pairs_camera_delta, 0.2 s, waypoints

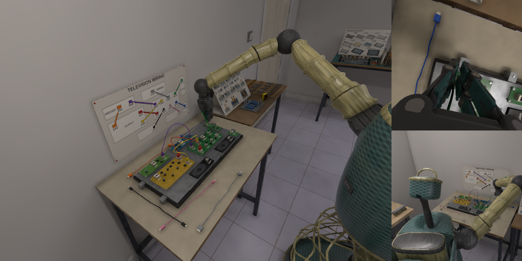R 83 -85 1265, 22 69 69, 79 29 -54, 8. Base. Camera 718, -7 -83 -55

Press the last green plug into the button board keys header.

position x=+0 y=+3 z=+2 rotation rx=+0.0 ry=+0.0 rz=-0.1 grip=-2 | base forward=+0 left=+0 turn_left=+0.0
